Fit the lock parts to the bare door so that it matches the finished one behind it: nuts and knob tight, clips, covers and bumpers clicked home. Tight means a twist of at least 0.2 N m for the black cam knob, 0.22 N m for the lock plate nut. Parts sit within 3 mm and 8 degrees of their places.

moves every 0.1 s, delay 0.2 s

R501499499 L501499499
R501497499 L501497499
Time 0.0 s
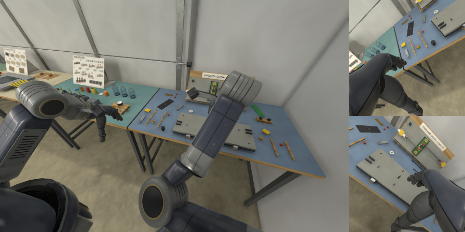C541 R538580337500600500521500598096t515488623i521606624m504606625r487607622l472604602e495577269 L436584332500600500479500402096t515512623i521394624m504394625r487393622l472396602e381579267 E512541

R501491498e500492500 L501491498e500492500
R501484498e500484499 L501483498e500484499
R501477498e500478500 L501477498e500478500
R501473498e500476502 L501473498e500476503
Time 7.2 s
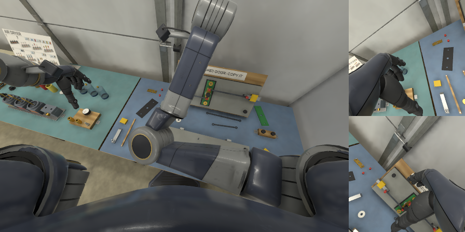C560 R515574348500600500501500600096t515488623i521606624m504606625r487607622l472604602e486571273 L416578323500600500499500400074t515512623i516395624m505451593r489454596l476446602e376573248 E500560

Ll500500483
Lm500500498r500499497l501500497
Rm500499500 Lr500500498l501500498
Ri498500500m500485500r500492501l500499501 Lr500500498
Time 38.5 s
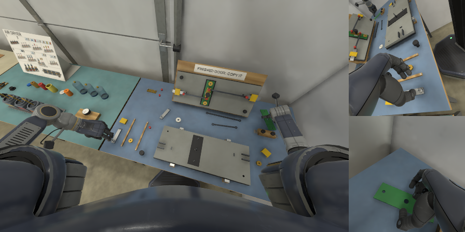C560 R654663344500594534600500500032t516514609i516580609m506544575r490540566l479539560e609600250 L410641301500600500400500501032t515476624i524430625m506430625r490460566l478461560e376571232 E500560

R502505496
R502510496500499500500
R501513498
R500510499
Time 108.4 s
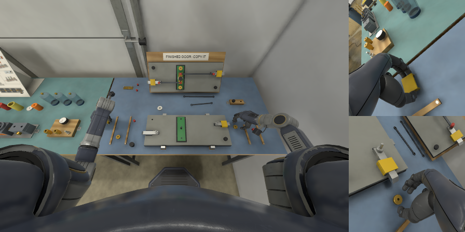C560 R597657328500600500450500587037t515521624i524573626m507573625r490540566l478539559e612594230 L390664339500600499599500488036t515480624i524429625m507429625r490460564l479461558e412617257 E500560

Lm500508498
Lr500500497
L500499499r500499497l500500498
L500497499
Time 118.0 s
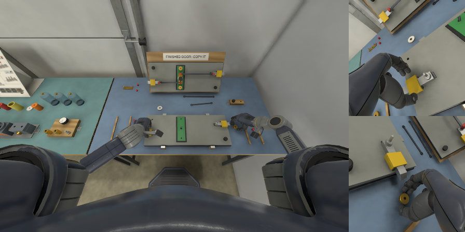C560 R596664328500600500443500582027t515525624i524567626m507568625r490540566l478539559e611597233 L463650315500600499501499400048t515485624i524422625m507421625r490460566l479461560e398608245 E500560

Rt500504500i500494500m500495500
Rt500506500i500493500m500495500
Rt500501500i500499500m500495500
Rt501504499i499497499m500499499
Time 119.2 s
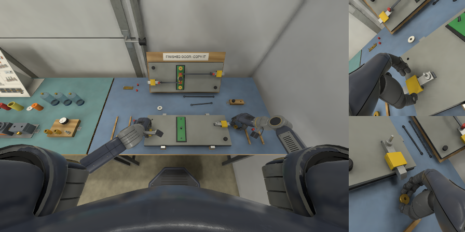C560 R596664328500600500443500582018t514529624i524561626m507563625r490540561l479540555e611597233 L463650315500600499501499400048t515485624i524422625m507421625r490460566l479461560e398608245 E500560

Rt502512497l500500498 Le505504496
Rr500501497l500501498 Le512510488
Le517512483
Le519512482
Ri498493498r499501499l500501499 Le519511483
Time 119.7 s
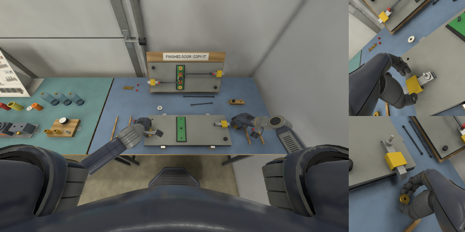C560 R596664328500600500443500582018t515529624i524561626m507562625r490541558l479540552e611596232 L463650315500600499501499400048t515485624i524422625m507421625r490460566l479461560e402611240 E500560

hold
Le506502496
Rr500502499
hold
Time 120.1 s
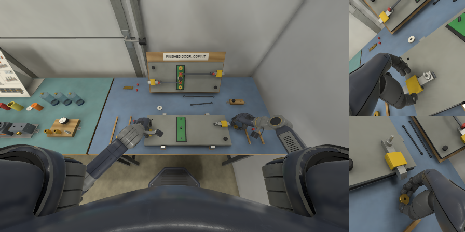C560 R596664328500600500443500582018t515529624i524561626m507562625r490542557l478541551e611596233 L463649315500600499501499400048t515485624i524422625m507421625r490460566l479461560e407614236 E500560

hold
R499496499 L492494498500510500500t500495500i500504500m500504500e477485505
R499493499 L484490498500521500500e461472502
R499488499 L478492498500530500500t500495500i500504500m500504500e453458499
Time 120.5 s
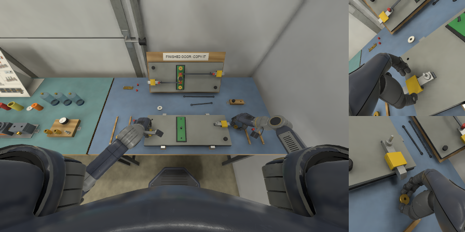C560 R596664328500600500443499582018t515529624i524561626m507562625r490543556l478541551e611596233 L463649315500600499499499400048t515485624i524422625m507421625r490460566l479461560e404612236 E500560

R499485499 L475496497500536499500t500498500i500501500m500501500e446441504
R500482499 L475497497500535499500i500501500m500502500e449432513
R500481499 L478497498500531499500t500497500i500502500
R499481500500499500500 L480498498500528499500t500499500i500501500
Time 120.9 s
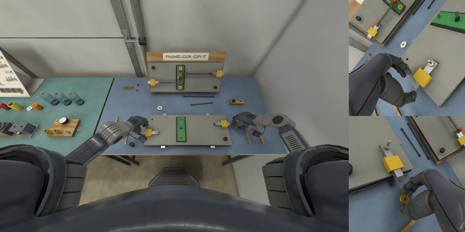C560 R596659328500600500443500582018t515529624i524561626m507562625r490543556l478541551e613594232 L454647314499600499453498412039t515480624i524426625m507425625r490460566l479461560e382589239 E500560

R497481500500498500500 L481499499500526499500t500495500i500502500m500502500e481442525
R494480500500497500500 L481500500500524499500t500501500i500499500m500500501e492465516
R492479500500496500500 L482500499500524499500t500501500e499494502
R480479501500490501500 L480499498500529500500i500499500m500499500e505523491
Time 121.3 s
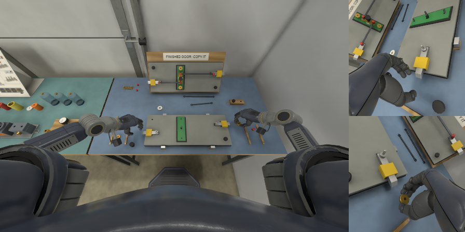C560 R595650328500600500442500581018t515529624i524561626m507562625r490543556l478541551e615590232 L445646314499600499421499439034t515477624i524428625m507428625r490460566l479461560e373564249 E500560

R462478503500482501500 L476500496500536499500e506527497
R449483504500475500500 L473501496500541499500
R444491506500472500500e505495540 L472501498500543499500
R443497507499472500500e501497546 L472503498499542500500
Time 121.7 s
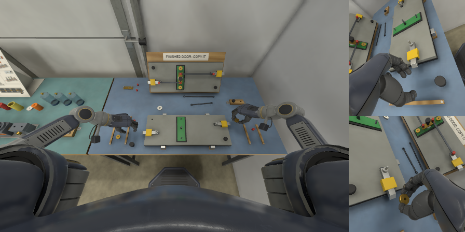C560 R583641329500600500426499567018t515529624i524561626m507562625r490543556l478541551e618587240 L435646314499600500402499482037t515479624i524427625m507427625r490460566l479461560e375572249 E500560

R443500505499471501500e495500549 L471505497499542500500
R442500504500471501500e490501551 L473509496500541500500
R442499504501472501500e485499554 L475513496500538501500
R442499505501472501500e479498557 L481518497500527501500
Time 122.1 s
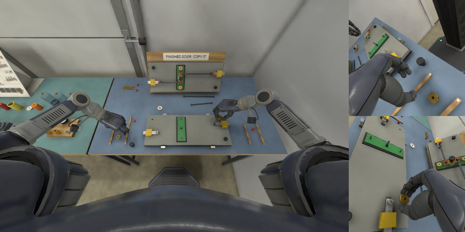C560 R558640332499600499404500529018t515529624i524561626m507562625r490543556l478541551e617587261 L423648313501600500410501544037t515479624i524427625m507427625r490460566l479461560e377571262 E500560

R443499505500472501500e472498558 L490521498500513501500
R444500505500472501500e466498556 L497517498500505501500
R445501505501473501500e460497552
R452504503501476501500e459497543
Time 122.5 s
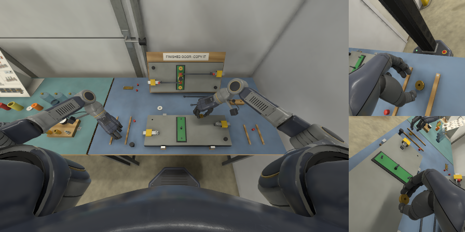C560 R532640334499600499401499486018t515529624i524561626m507562625r490543556l478541551e605585286 L416656312500600500429500571037t515479624i524427625m507427625r490460566l479461560e379573269 E500560

R462507502500481500500 L501499499
R475511501500488500500
R487517500501493501500
R496514500501497501500
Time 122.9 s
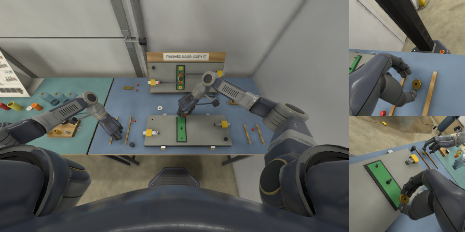C560 R513643336499600498411498454018t515529624i524561626m507562625r490543556l478541551e590585301 L416657312500600500430500571037t515479624i524427625m507427625r490460566l479461560e380573269 E500560

R500506499
hold
hold
hold
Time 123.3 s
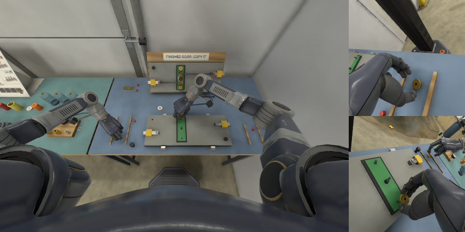C560 R511648337498600499413498450018t515529624i524561626m507562625r490543556l478541551e587587301 L416657312500600500430500571037t515479624i524427625m507427625r490460566l479461560e380573269 E500560

hold
hold
R502499499 L502499499
hold
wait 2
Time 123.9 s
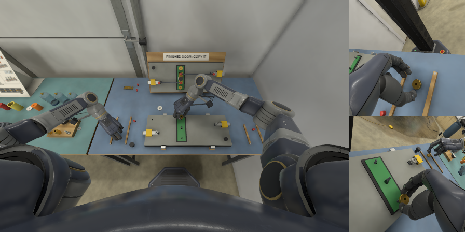C560 R511648337498600499413498451018t515529624i524561626m507562625r490543556l478541551e588587301 L417657312500600500430500571037t515479624i524427625m507427625r490460566l479461560e380573269 E500560

R500501499
R500503498499499501500
R500504498
R500504499500500500500
R501504499
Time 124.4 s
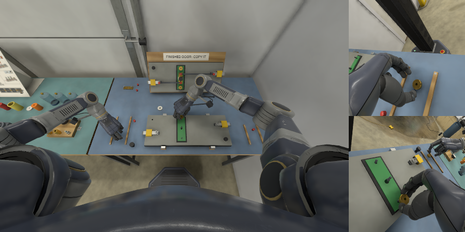C560 R511649336498600498414497450018t515529624i524561626m507562625r490543556l478541551e587588301 L417657312500600500430500571037t515479624i524427625m507427625r490460566l479461560e380573269 E500560

R501504498
R501503499
hold
R501499499
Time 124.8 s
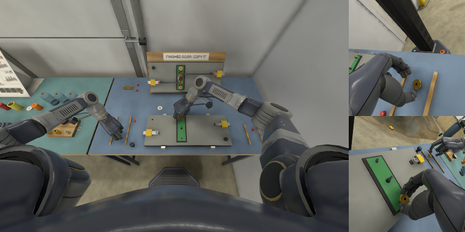C560 R511651336498600498413497450018t515529624i524561626m507562625r490543556l478541551e586588301 L417657312500600500430500571037t515479624i524427625m507427625r490460566l479461560e380573269 E500560

hold
hold
R501501499
R501503499
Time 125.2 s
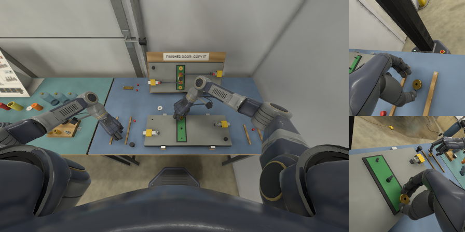C560 R511651336498600498413497450018t515529624i524561626m507562625r490543556l478541551e587588301 L417657312500600500430500571037t515479624i524427625m507427625r490460566l479461560e380573269 E500560

R501505499
R501504499500501500500
R500502499500508500500e506501496
R501500499500517500500
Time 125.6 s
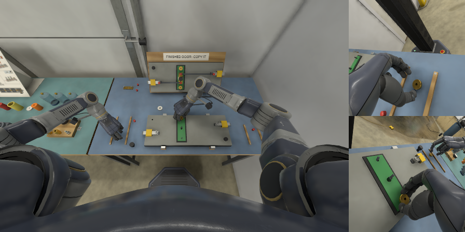C560 R511653336498600498413497450018t515529624i524561626m507562625r490543556l478541551e586589300 L417657312500600500430500571037t515479624i524427625m507427625r490460566l479461560e380573269 E500560

R501500499500529500500
R501500499501539500500e525509473
R501500499501541500500
R501500499500540500500
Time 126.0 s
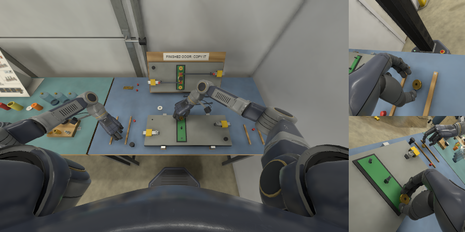C560 R511652336498600499402498482017t514529624i524561626m507562625r490543556l478541551e595592292 L417656312500600500430500571037t515479624i524427625m507427625r490460566l479461560e380573269 E500560

R501500499500538501500
R500500499500536501500t504511497
R500500499500536500500
R500500499500536500500
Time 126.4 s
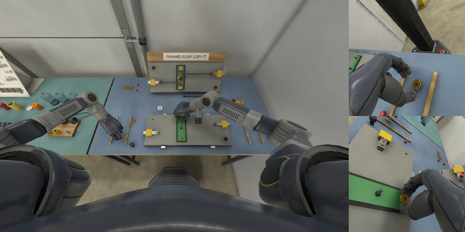C560 R511653336497600501408497540017t514529624i524561626m507563625r490543556l478541551e600596282 L417657312500600500430500571037t515479624i524427625m507427625r490460566l479461560e380573269 E500560

R500500499500539500500
R500499499500542499500
R500499499500547499500e455536477
R500499500500550499500
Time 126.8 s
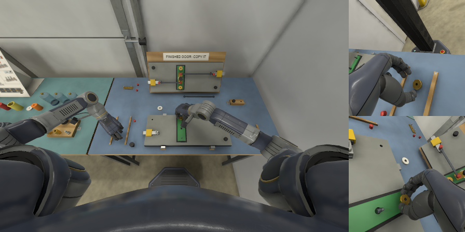C560 R510653337497600502445497583017t515529624i524560626m507563625r490543556l478541551e590612270 L417657312500600500430500571037t515479624i524427625m507427625r490460566l479461560e380573269 E500560

R501500500500550499500e453518502
R501500499500550499500e463504523
R501500499500550499500
R501500499500549499500e463492536
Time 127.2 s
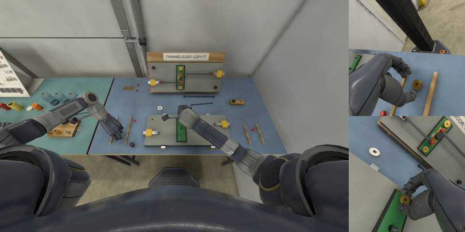C560 R510653337499600502515498599017t515529624i524559626m507563625r490543556l478541551e571620271 L417657313500600500430500571037t515479624i524427625m507427625r490460566l479461560e380573270 E500560

R500499498500533499500
R500499498500513499500
Rt502511498m499493497
hold
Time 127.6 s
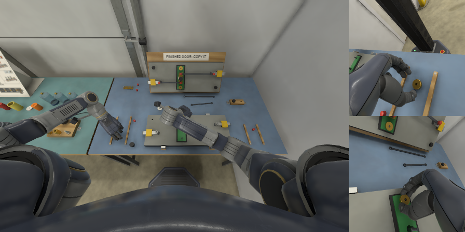C560 R511653337501600503567497575017t515529624i524559626m507563625r490543556l478541551e561617280 L417657312500600500430500571037t515479624i524427625m507427625r490460566l479461560e380573269 E500560

Rt501509498i499495498m499494497
Rt501504499i500498499m500497499
Rt500499500i500501500m501500500
Rt500498500i500502500m501502500
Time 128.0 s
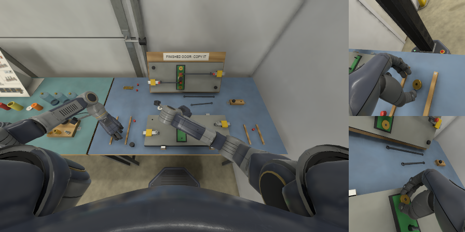C560 R511653337502600503567497574017t515529624i524560625m506563625r490543556l478541551e560617280 L417657312500600500430500571037t515479624i524427625m507427625r490460566l479461560e380573269 E500560

Rt500497500i500503500m500503500
Rt500496500i500503500m500504500
R501499499t500496500i500508500m500505500r500498503l500499502
Rt500498500m500503500r500497504l500498505
Ri500505500r500498507l500499504
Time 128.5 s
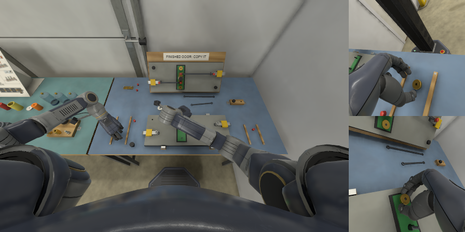C560 R510652337502600502567497574025t515526624i524564626m507567626r490543556l478541551e560617280 L417657312500600500430500571037t515479624i524427625m507427625r490460566l479461560e380573269 E500560

Ri500501500
Rr500499503l501500502
R501498499r500500502
R501496499r500500502l500500502
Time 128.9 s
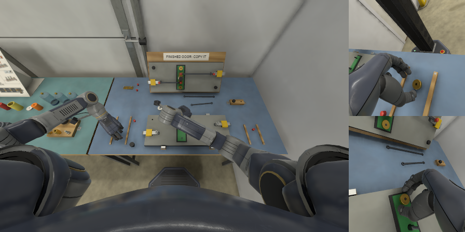C560 R510652337502600502567497574030t515524624i524570626m507570626r490541563l478540556e560617280 L417657312500600500430500571037t515479624i524427625m507427625r490460566l479461560e380573269 E500560

R501487499r500500502l500500502
R501477499r500500502
R501481499
Rl500500501
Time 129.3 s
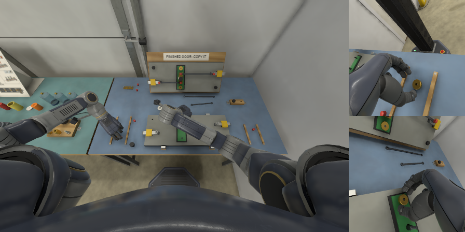C560 R511648337502600502567497574030t515524624i524570626m507570626r490540565l478540558e560616282 L417657312500600500430500571037t515479624i524427625m507427625r490460566l479461560e380573269 E500560

R501499499
hold
Rl501499501
Rt500497501i499504501m499498498
Rt500488502i498514502m498486489
Rt500475501i495527501m499475471
